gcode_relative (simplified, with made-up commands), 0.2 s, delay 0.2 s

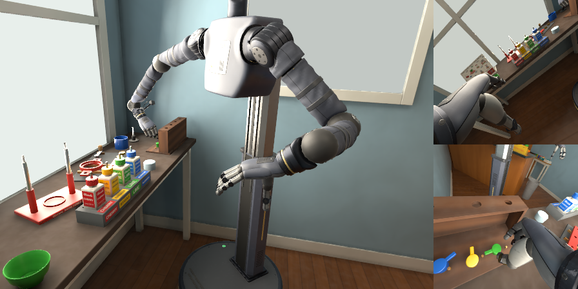R 177 -585 851, -34 -3 -94, -9 100 0, 20, tips 15 22 124, 15 71 125, 6 44 74, -10 40 66, -22 39 60. L 291 431 1015, 18 -19 -96, -65 72 -26, 96, tips 15 12 123, 21 -106 124, 4 -106 125, -13 -107 122, -28 -104 102. Base. Camera 667 908 1362, -49 -81 -33, -86 51 4

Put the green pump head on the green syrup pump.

T1 G91 G1 X-4.0 Y-0.3 Z-13.7 A0.0 B0.0 C0.0 S20.1
